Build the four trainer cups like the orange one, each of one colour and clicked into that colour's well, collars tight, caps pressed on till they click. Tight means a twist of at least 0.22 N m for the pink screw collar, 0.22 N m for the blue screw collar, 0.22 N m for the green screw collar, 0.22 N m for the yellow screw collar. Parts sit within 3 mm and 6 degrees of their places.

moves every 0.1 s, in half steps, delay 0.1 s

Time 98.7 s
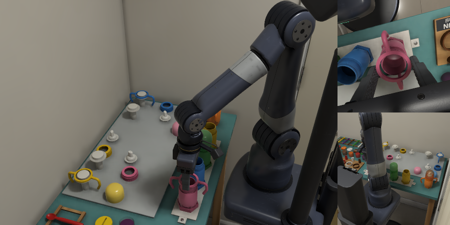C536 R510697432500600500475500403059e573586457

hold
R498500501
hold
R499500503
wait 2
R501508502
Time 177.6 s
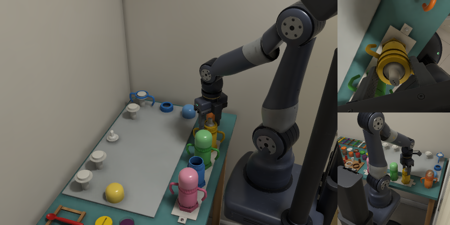C536 R532700502500600500590500543057e580585460

R500500500500608500500
R500500500500610500500
R500500500501610502500
R500500500501610502500
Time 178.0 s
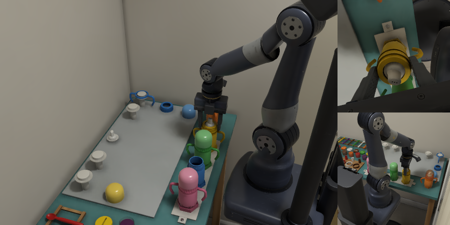C536 R532700502500600500593500464057e580585460

R499500498498610501500
R497500499498610501500
R498500501500610500500
R500500500500608500500
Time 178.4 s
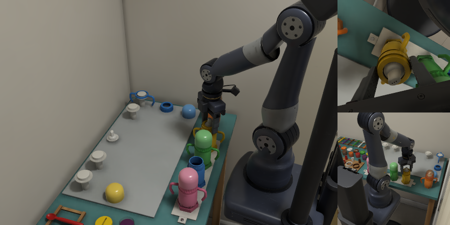C536 R532700502500600500537500407057e580585460

R500502500501608502500
R500502500501608502500
R498502501498610501500
R499500503498610501500
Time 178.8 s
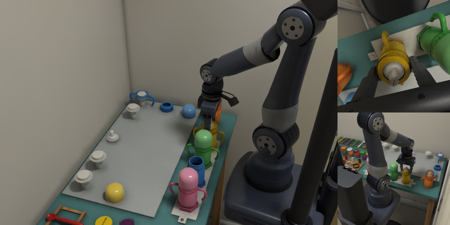C536 R532700502500600501458501409057e580585459

R500502500498610501500
R500502500500610500500
R500502500500610500500
R500502500500610500500
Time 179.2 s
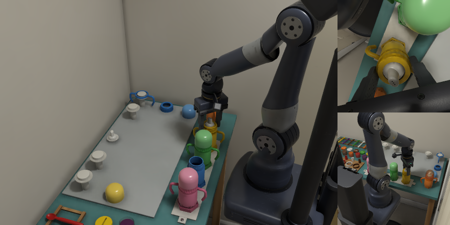C536 R532700502501600500405501470057e580585460

R500502500499608503500
R500502500499610503500
R499500503500610500500
R499500503500610500500
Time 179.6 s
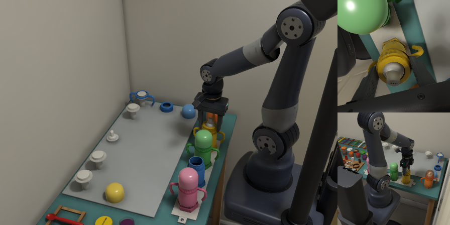C536 R532700502500600500413500550057e580585460

R500500500501608502500
R500500500501610502500
R501502502500610500500
R499500503498610501500
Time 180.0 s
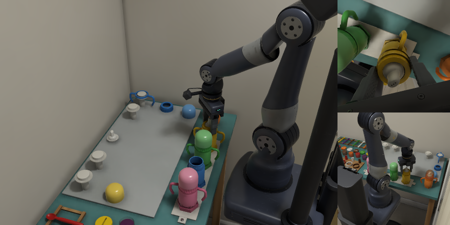C536 R532701502501600500477500597057e580585460

R500500500501610502500
R500500500501582502500
R500500500500538500500
hold
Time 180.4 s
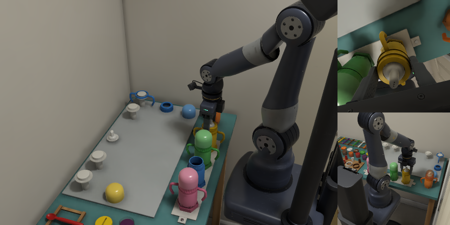C536 R532701502500600500542500591057e580585460

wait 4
R502500499
hold
hold
R502500499500500500508
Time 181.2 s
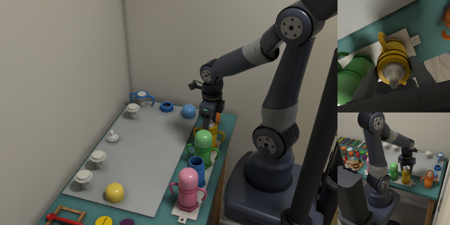C536 R532701502500600500543500590057e580585460

hold
R501500502
hold
hold
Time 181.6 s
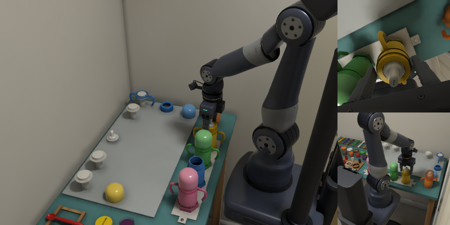C536 R532701502500600500543500590065e580585460

R500500500500474500500
R500498500500434500500
R500498500500408500500
R500500500500402500500
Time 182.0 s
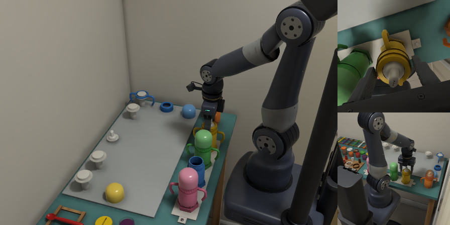C536 R532701502500600500521500598065e580585460

R500500500500400500500
R501500502500400500500
R501500502500398500500
R500500500500400500500
